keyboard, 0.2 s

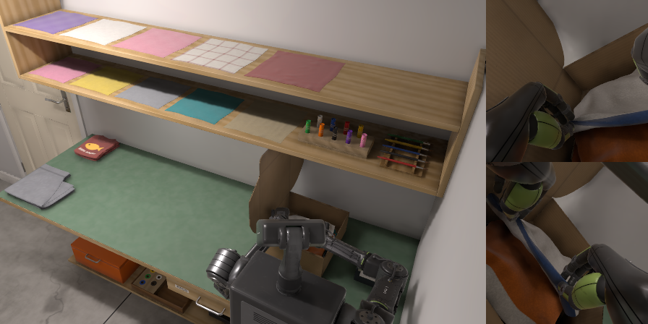R 312 1280 1250, 16 95 27, 11 -29 95, 0, tips 18 44 122, 21 61 125, 4 57 124, -12 55 122, -27 56 109. L 184 1275 1323, 9 94 33, -10 34 -94, 1, tips 14 -42 122, 21 -58 124, 4 -59 124, -13 -55 121, -28 -57 109. Base. Camera 1384, 0 58 82, 100 0 0

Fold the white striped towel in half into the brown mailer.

R> a4 f4 s8 k2 j1 L> a4 f5 s8 k2 j2 x1
